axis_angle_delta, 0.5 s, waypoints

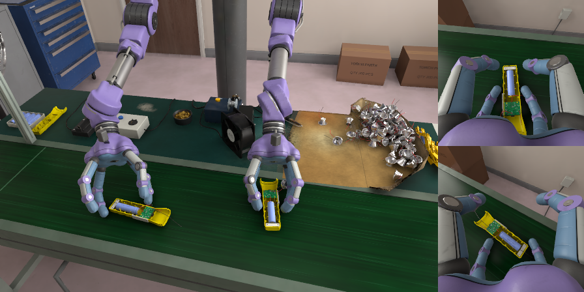R 914 -272 63, 77 28 -57, -13 -80 -58, 144, tips 0 -82 179, 82 0 179, 0 82 179, -82 0 179. L 907 106 39, 78 -7 -62, 37 -74 55, 77, tips 0 48 178, 47 0 179, 1 -49 179, -49 0 178. Camera 1428 19 661, -77 -6 -63, -3 100 -5

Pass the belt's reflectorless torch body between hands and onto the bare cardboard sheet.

right position: -0.5 0.8 -0.8; rotation: -0.23 0.73 0.65 2.7; gripper: 9.9; thumb: 0.0 2.2 -0.2; index: -2.8 0.0 -0.2; middle: 0.0 -2.8 -0.2; ring: 2.8 0.0 -0.2
left position: 0.8 1.1 3.1; rotation: 0.05 -0.99 0.13 5.3; gripper: 8.0; thumb: 0.0 0.2 0.0; index: 0.3 0.0 0.0; middle: -0.1 -0.1 -0.1; ring: -0.1 -0.1 0.0
